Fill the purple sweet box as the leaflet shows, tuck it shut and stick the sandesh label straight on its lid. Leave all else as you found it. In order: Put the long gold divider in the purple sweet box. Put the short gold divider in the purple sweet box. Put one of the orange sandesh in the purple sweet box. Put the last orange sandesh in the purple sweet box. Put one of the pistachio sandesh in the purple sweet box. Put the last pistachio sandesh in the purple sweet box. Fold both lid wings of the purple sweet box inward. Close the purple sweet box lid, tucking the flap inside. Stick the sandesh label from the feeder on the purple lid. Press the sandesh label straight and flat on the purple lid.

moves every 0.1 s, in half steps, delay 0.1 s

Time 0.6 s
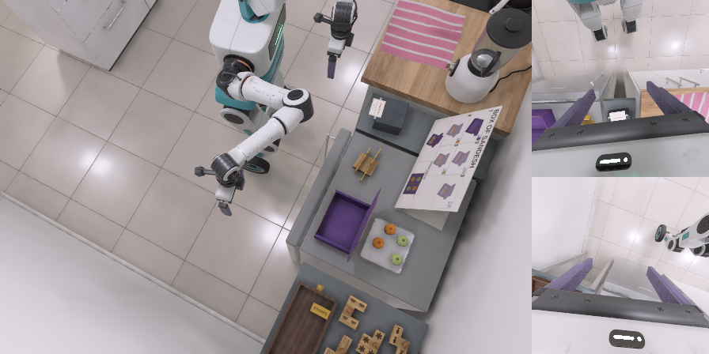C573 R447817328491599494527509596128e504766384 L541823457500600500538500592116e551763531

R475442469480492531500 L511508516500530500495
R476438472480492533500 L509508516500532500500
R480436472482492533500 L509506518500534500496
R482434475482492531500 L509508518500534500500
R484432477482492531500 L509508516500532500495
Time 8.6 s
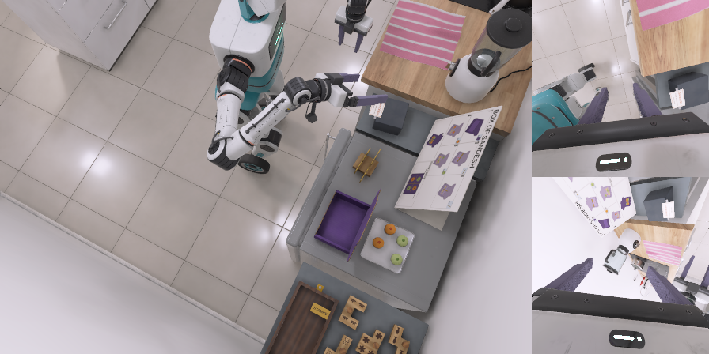C573 R560775400583550526451541577128e446777352 L556835482500600500584500446059e558783555

R463596492486492536500
R459594491486492536500e502498500
R453590488488492536500
R449586487488490534500
R446584485490490535500
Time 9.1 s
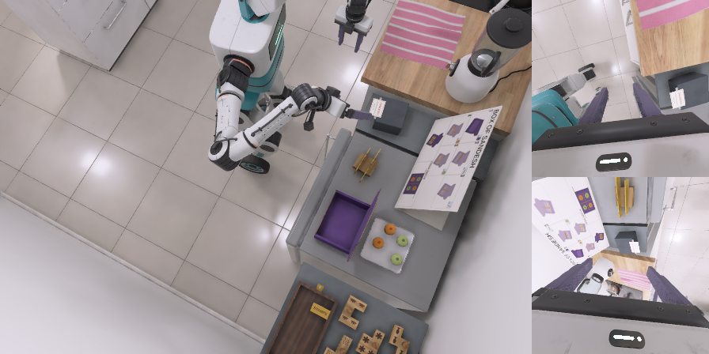C573 R549801397559577523433531568128e447778352 L556835482500600500584500446059e558783555

R442580484490490537500
R438578483490490537500
R436574483492490535500
R434568483494490534500e498504500
R436560483495488532500
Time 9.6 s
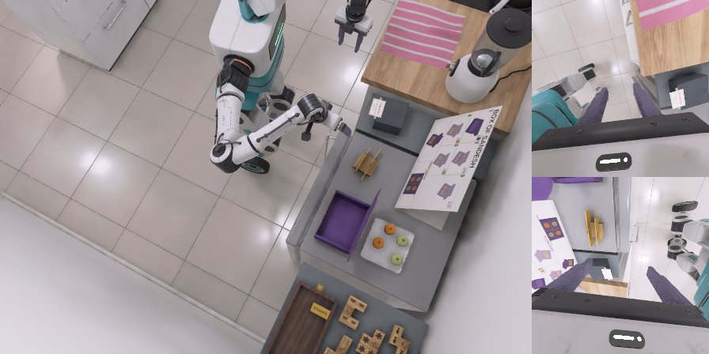C573 R532822392528594520420512558128e447781351 L556835482500600500584500446059e558783555

R452544486494492525500
R467530490495496517500
R485514495
R494504499500498502500
R500500500
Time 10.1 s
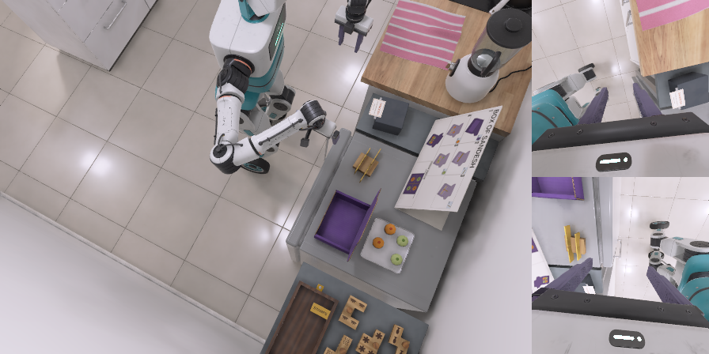C573 R522831390512598518415500553128e447782350 L556835482500600500584500446059e558783555

hold
hold
hold
B500500498
B500500494
B501500487
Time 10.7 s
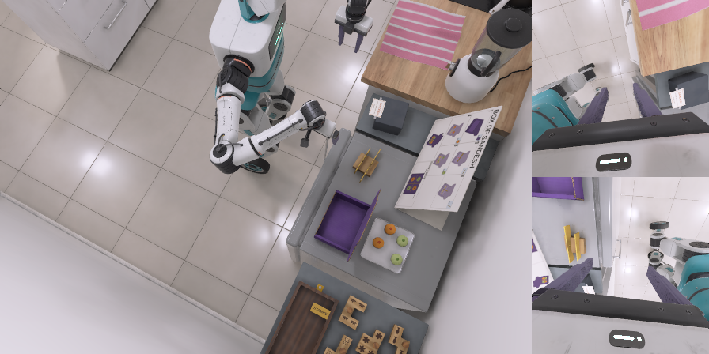C573 R522831389511598518415500553128e446782350 L556835482500600500584500446059e558783555

B501500480
R498500498 B501500473
B501500467
L498500498 B502500461
B502500455
